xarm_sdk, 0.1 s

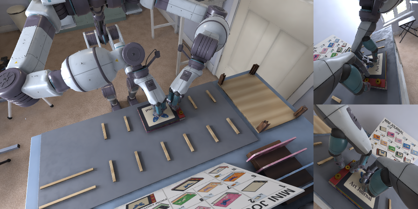R 729 60 848, 0 0 -100, 100 10 0, 0, tips 21 48 152, 33 69 154, 8 68 153. L 739 155 856, 6 -9 -99, -50 86 -11, 18, tips 21 -39 153, 33 -77 155, 9 -77 154. Base. Camera 1129 -100 1449, -56 23 -80, 41 91 -3
right.set_servo_cartesian([728.7, 60.1, 847.9, 179.8, -0.2, 95.6])
right.set_gripper_position(0)
right.move_thumb(21.1, 48.5, 152.0)
right.move_index(33.3, 68.9, 153.9)
right.move_middle(8.4, 67.5, 153.2)
left.set_servo_cartesian([739.0, 155.2, 856.4, -173.9, 0.3, -149.7])
left.set_gripper_position(130)
left.move_thumb(21.1, -38.7, 153.2)
left.move_index(33.4, -77.3, 154.7)
left.move_middle(9.2, -77.1, 154.2)
base.move(0.0, 0.0, 0.0)

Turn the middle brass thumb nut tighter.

right.set_servo_cartesian([728.8, 59.5, 834.2, 180.3, 0.3, 95.6])
right.move_thumb(22.3, 51.2, 151.4)
right.move_index(33.2, 68.2, 153.7)
right.move_middle(8.4, 68.0, 153.2)
left.set_servo_cartesian([740.9, 155.5, 851.4, -173.9, 0.2, -149.7])
left.set_gripper_position(142)
left.move_thumb(21.2, -37.9, 153.2)
left.move_index(33.4, -77.6, 154.7)
left.move_middle(9.4, -77.3, 154.2)
